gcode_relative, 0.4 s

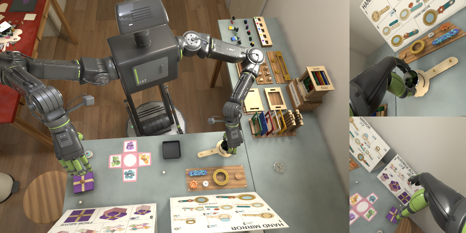R 410 -337 1221, -1 1 -100, 100 -5 -1, 96, tips 15 -12 123, 21 106 124, 4 106 125, -13 107 122, -28 104 102. L 492 248 862, 0 0 -100, -99 13 0, 52, tips 15 -11 124, 24 -78 126, 6 -77 125, -10 -43 56, -22 -42 51. Base. Camera 711 -146 1940, -40 17 -90, 38 92 1

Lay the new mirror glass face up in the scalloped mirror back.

T1 G91 G1 X0.8 Y-0.3 Z-0.3
T2 G91 G1 X-0.9 Y0.7 Z-17.5 A0.0 B0.3 C0.5 S37.2
